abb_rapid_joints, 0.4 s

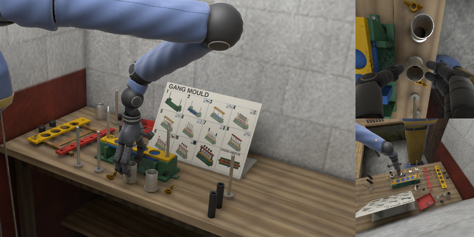R joints 86 53 -125 122 -58 -22 -33, 523 -310 64, 0 0 -100, -99 -12 0, 52, tips 0 -38 176, 15 37 178, -15 37 177. Torso joints 885. Base. Camera -565 -1238 860, 76 52 -39, 58 -81 6
MoveAbsJ [86.1,52.7,-124.8,122.0,-57.8,-21.7,-32.8], vmax, fine, tool0;
g_MoveTo 52.4;
Set_thumb [0.0,-37.6,175.7];
Set_index [15.2,37.1,177.6];
Set_middle [-15.2,37.5,177.4];
Set_torso [885.3];
Set_base [0.0,0.0,0.0];

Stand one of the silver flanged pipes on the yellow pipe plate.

MoveAbsJ [86.1,52.7,-124.7,122.0,-57.8,-21.6,-32.8], vmax, fine, tool0;
g_MoveTo 56.1;
Set_thumb [0.0,-40.0,176.8];
Set_index [15.2,38.8,178.7];
Set_middle [-15.2,38.5,178.5];
